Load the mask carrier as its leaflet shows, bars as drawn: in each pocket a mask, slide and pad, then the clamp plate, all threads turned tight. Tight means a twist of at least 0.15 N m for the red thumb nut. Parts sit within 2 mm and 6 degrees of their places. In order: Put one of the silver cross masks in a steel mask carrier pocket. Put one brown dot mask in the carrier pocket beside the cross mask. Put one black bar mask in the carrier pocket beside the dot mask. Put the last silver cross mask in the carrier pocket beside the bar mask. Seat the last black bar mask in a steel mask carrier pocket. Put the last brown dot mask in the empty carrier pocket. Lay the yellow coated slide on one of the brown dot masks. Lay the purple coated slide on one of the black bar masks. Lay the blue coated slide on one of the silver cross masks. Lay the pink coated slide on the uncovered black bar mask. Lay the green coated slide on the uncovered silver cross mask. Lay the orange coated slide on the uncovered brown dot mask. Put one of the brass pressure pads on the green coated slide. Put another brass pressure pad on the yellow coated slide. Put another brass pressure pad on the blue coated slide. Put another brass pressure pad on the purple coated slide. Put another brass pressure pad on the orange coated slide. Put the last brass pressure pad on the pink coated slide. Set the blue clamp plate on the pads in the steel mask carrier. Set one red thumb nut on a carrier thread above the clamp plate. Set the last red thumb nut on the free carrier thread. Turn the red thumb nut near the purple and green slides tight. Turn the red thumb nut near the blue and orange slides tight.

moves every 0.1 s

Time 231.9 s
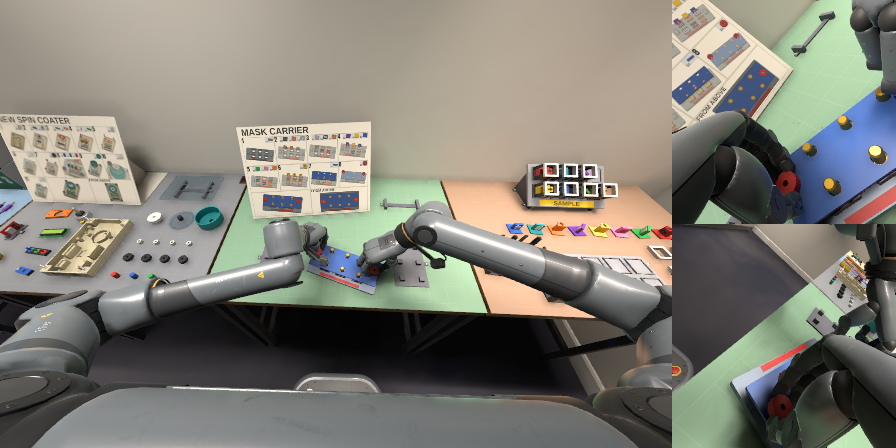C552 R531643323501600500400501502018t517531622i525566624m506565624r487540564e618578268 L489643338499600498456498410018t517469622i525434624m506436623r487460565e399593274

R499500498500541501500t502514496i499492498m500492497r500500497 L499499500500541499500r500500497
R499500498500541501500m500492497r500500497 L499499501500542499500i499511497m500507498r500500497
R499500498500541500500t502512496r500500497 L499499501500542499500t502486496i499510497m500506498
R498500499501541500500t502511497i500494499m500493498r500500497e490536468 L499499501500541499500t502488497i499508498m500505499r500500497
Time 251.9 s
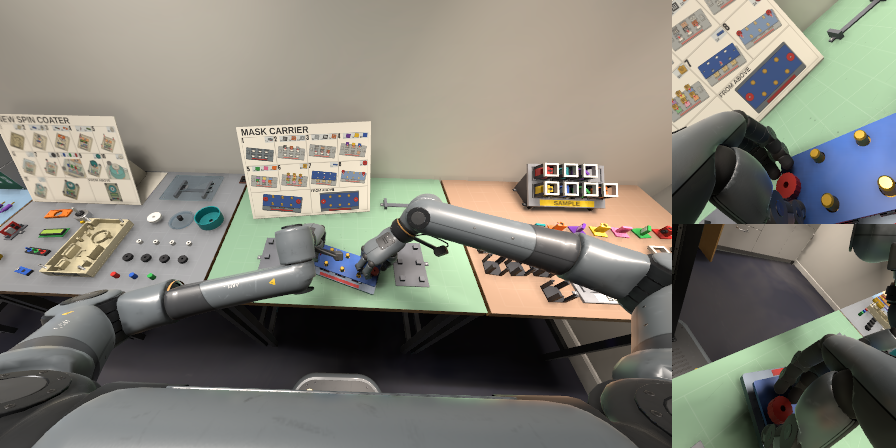C552 R531643323500600500408500461030t517523624i526570624m506570625r487540566e616571277 L489642337501600499495499400031t517476623i526429624m506430624r487460567e403596275

R499502500500486500500m500495500 L500502500501486501500i500503500m500504500
R500501500499503500500t500504500i500496500m500496500 L500501499500503501500t500497500i500503500m500504500
R500500499499518500500t500501499i500500501m500499499 L499500499500518501500i500503501
R500500499500529499500t501510498i500496499m500495498r500500499 L499500500500529500500t500497500m500500501e477477500
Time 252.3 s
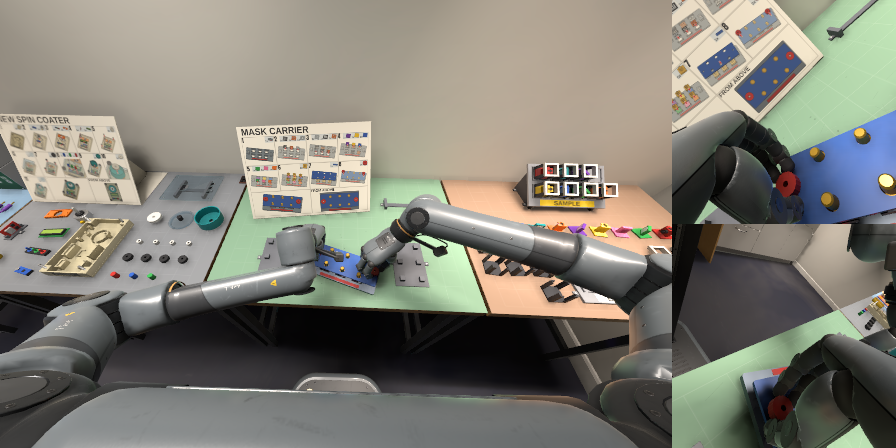C552 R531643323500600500404500472023t517528623i525567625m506566624r487540566e615572277 L489643337500600500484499401023t517473623i525432625m506434624r487460567e404597275

R500500499500536499500t501518494i499492497m500491496r500500497 L499500500500536500500t500501500
R500500499500539500500t502520494i499490497m500490496 L499500500500539500500t500496499i500501499m500502499r500500499
R500500499500540500500m500489496r500500497 L499500500500540499500t501489497i500505498m500507497r500500497
R499499498500541500500t502517495r500500497 L499499500500541499500t501484495i499508497m500509496
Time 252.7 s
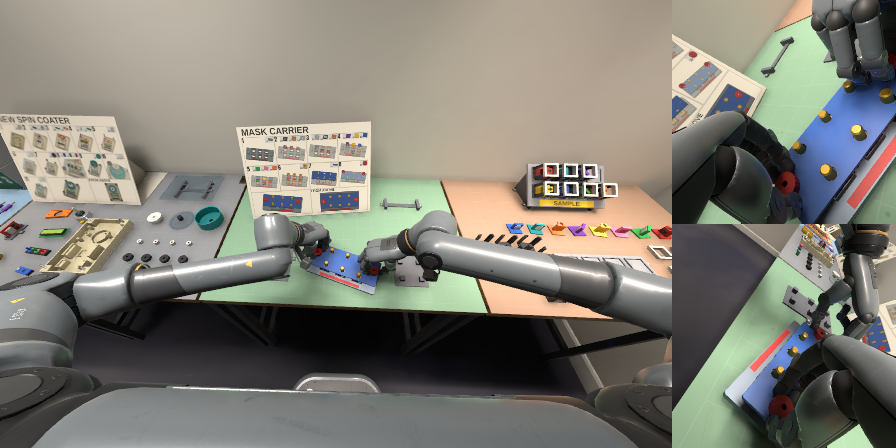C552 R531644323501600499405501530018t517531622i525566624m506565624r487541563e622570267 L489643337500600500431499427019t517469622i525434624m506435624r487460565e394584277

R498499498501541501500t502516495m500490497e503525468 L499499500500541499500t501484495i499508498m500509497r500500497
R498499498501540501500t502514496i499493498m500491497r500500497 L500498501500540500500r500500497
R499499498501540500500t502512497i500495499m500493498r500500497 L500498501500539500500t501484495i499509498m500509497r500500497
R499499499500540500500t501510497i500496499m500493497 L500499502499539500500r500500497
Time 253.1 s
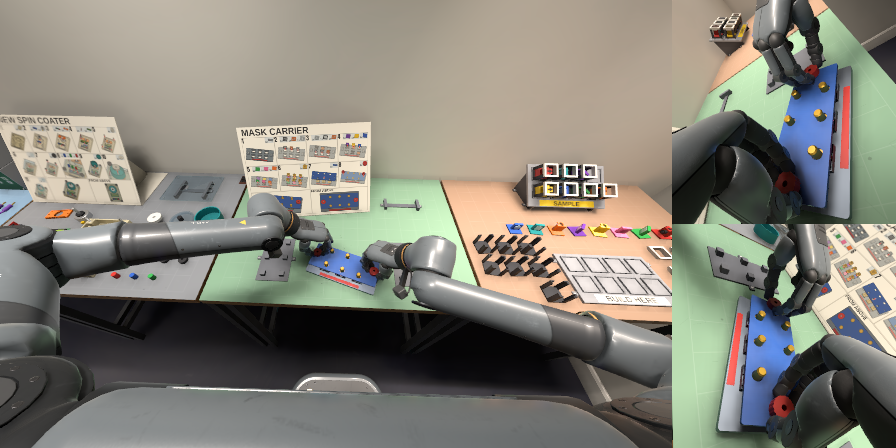C552 R530644322500600500439500579018t517531623i525565624m506566625r487541559e620584254 L488644337500600500402500479017t517469622i525435624m506436624r487460561e394567286

R498499499500540500500t501507498i500497499m500494498r500501497 L499499502499539500500t501486496i499507498r500500497
R498499500500540499500t501506498i500497499 L500499502500541500500t501487496m500507497
R499499500500540499500m500494498 L501499501500541500500t500489497i500506498m500506498r500499497
R499499500500538499500r500501499 L501499501499538500500t500490497
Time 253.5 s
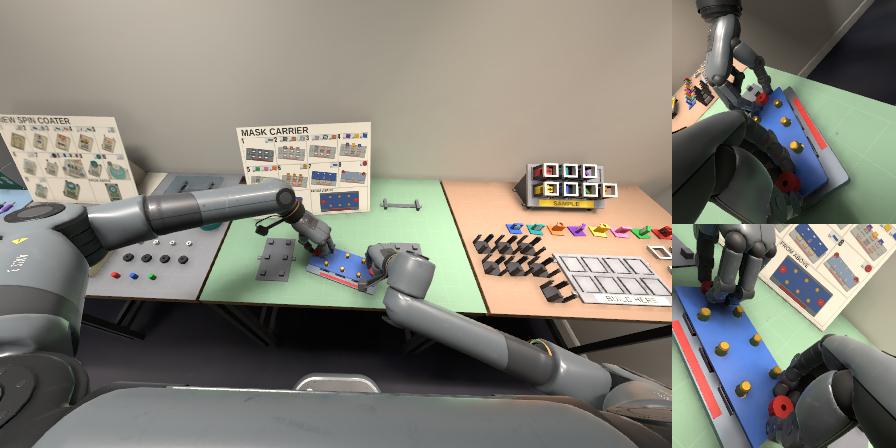C552 R530644323499600500487500599019t517530623i525566624m506566625r487542557e609602247 L488644338500600500405500532017t518469622i525434624m506436624r487459558e402566295

R499499500500535499500t501505499i500498500m500496499e467529502 L501499501499534500500t500493498i500504499m500504499r500500499
R499499499500528499500t500501500i500499500m500499500 L501499500500529500500t500498500i500501500m500501500r500501501
R500499499500520499500t500499500i500501500m500501500r500499501 L501499500500521501500t500501500i500499500m500499500r500501502
R500499499500511499500t500499500i500501500m500501500 L501499499500511501500t500501500i500499500
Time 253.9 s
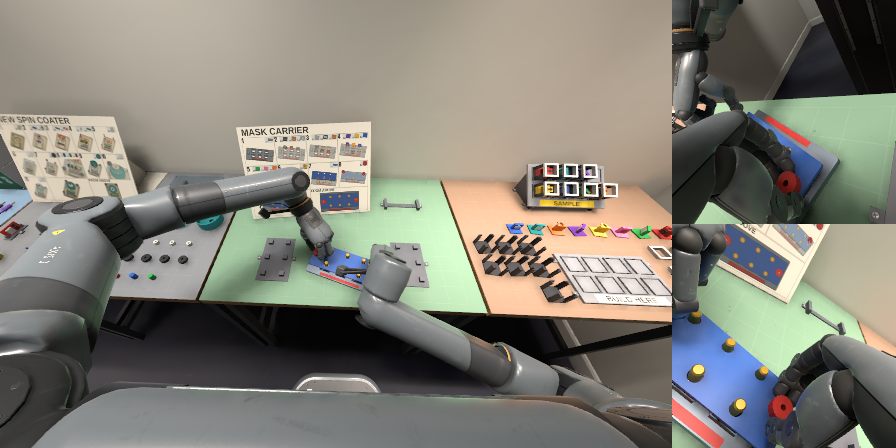C552 R530644322499600500529500596021t517529623i525567625m506567625r487542557e597611248 L489643338500600500427500568020t518470623i525433624m506435624r487460558e411568301

Rt500498500i500502500m500502500 Lt500502500i500498500m500498500
Rt500497500i500502500m500502500 Lt500502500i500498500m500497500
R500500500t500496500i500504500m500504500 Lt499505500i500496500m500494500r500500502
L500500500t499506500r500500504
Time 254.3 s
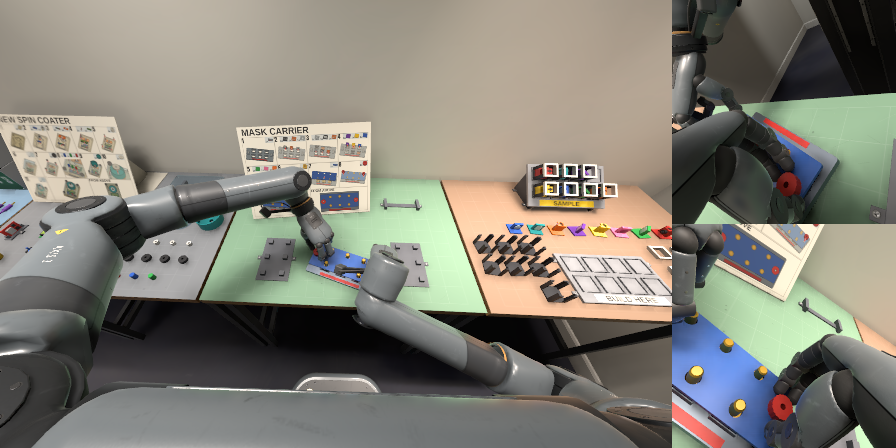C552 R530644322500600500532500595028t517526623i526570625m506570625r487541558e596612248 L489643338500600500429500570028t518474623i526430624m506430624r487460560e412569302

Rt500497500i500502500r500500502 Lr500500505
R500500500500498500500t500497501r500499505 L500500500499498500500r500500505
R500499500502487500500r500499506 L500500500498487499500
R500498500503474500500t500498500m500500499r500499506 L499500501497474497500r500500502
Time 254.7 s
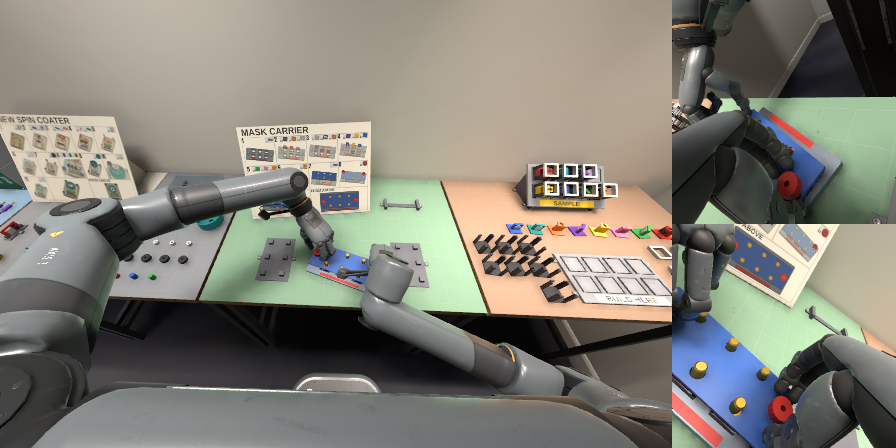C552 R530643322500600502519498598033t516523624i526572625m506572625r487540563e598610248 L489643338501600498420502560033t517478623i526429624m506428624r487460566e410569300

R501498499502461500500t500499500r500500504e543465499 L498500500498461498500r500500501e470494480
R501498499501452500500r500500503 L498499500499452500500r500500501
R502498499501454500500 L500498499500454500500
R502499499500461501500 L501499498500461500500
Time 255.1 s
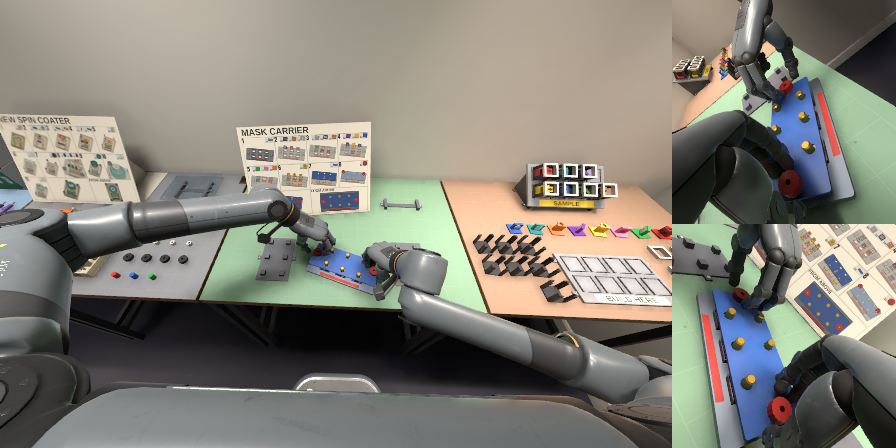C552 R530643323500600503455497589034t516522624i526572625m506572624r487540566e616594249 L488643338502600498400502498033t517478623i526429624m506428624r487460567e398565292

R501499500500465501500 L500500498500465500500
R500500501500465501500 L501500498500466500500
R501500501499464500500 L502500497500465500500
R502499501500464500500 L501500498501465500500
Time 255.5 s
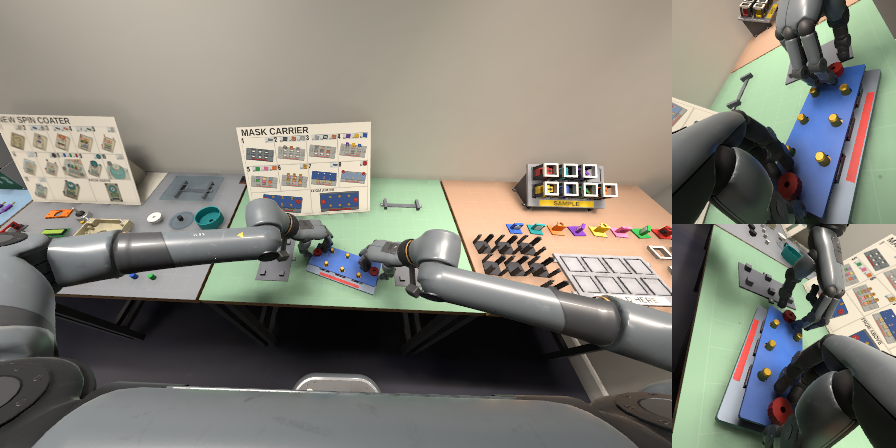C552 R530643323499600502419498559034t516522624i526572625m506572624r487540566e623577258 L489643338502600498412501453033t517478623i526429624m506428624r487460567e392568284

R502500502500464500500 L501500499501464500500
R502500502499463500500 L501500500501461501500
R502500502499461500500 L501500500500460501500
R501500502499459500500 L501500500500460501500
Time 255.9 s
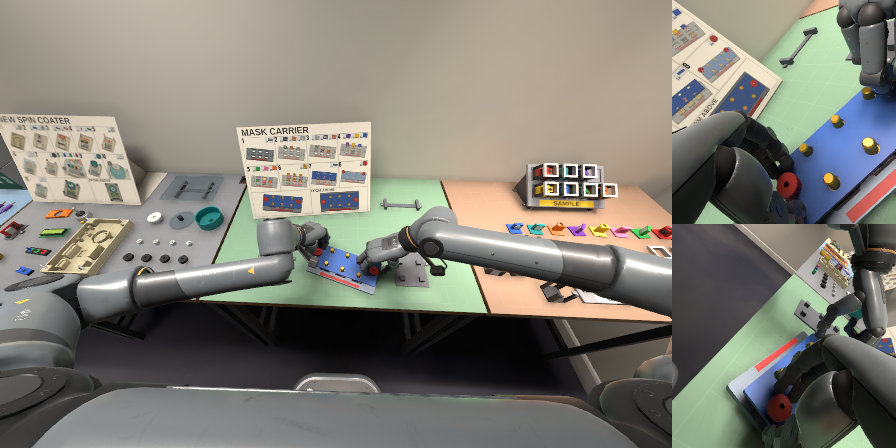C552 R531643323498600501400498499034t516522624i526572625m506572624r487540566e621565271 L489643338502600499458500409033t517478623i526429624m506428624r487460567e395585277

R499500501499459501500 L501501500501459501500t499501500e526534499
R498500500499464501500t500506500i499494500m500495500 L501502500501464501500t499496500i500505500m500506500
R499501500500473500500t500512500i499488500m500489500 L501503499500474501500t500490500i499511500m500511500
R499501500500484500500t500512500m500489500 L500502499500485502500i499511500m500512500
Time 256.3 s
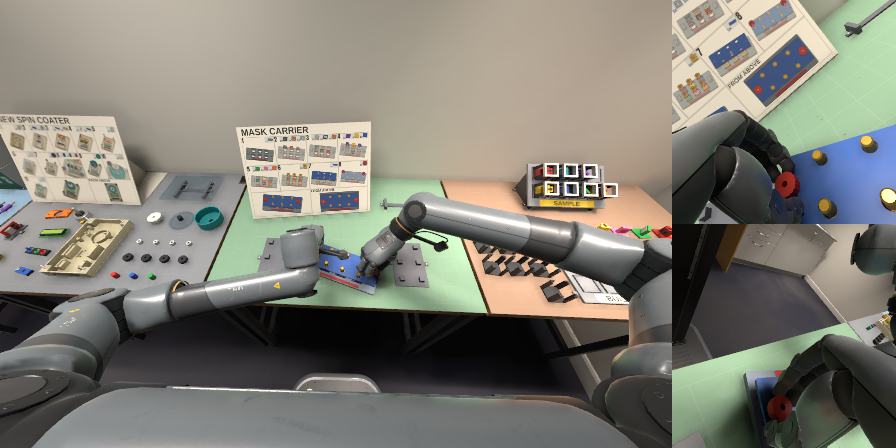C552 R531643323497600500412498453020t516529624i525566625m506565625r487540566e614568280 L489643338502600501504501400021t517472623i525434625m506434625r487460567e405597276

Rt501503499i500499499m500500499 L500501499500494502500t500491501i500504500m500505500
Rt502512495i500495497m500498497r500500498 L500501499t500497499i500502499m500502498
R501501500t503524490i499489495m500492495r500500497 Lt502484494i499508496m500508495r500500497
Rt503528488i499485495m500488495 L500501499500500500500t503473488i499515494m500514492
